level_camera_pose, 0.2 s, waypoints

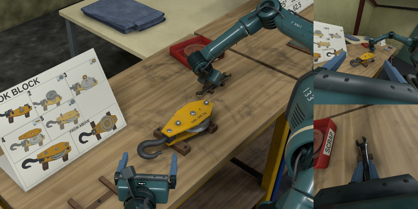R 236 972 1341, 44 77 47, 72 2 -69, 17. L -19 735 693, 13 7 99, 99 -7 -12, 110. Base. Camera 996, 0 63 78, 100 0 0
R559743585544577547572502431017 L495684423513507599599493488110 B500500500

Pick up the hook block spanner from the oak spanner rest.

R559740585543577548573502432000
